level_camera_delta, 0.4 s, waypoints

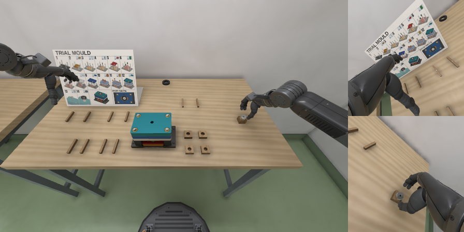R 359 459 439, 0 100 0, 0 0 100, 48, tips 15 15 124, 23 78 125, 7 79 126, -10 40 66, -21 39 59. L -440 325 430, 1 100 0, 0 0 -100, 96, tips 15 31 112, 21 -123 112, 4 -125 114, -12 -125 109, -29 -121 88. Base. Head 0 46. Camera 527, 0 74 67, 100 0 0

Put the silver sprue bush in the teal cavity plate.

R498530500501500500501t500500500i500500500m500500500r500500500l500500499 L500500500t500500500m500500500r500500500l500501500 B500500500
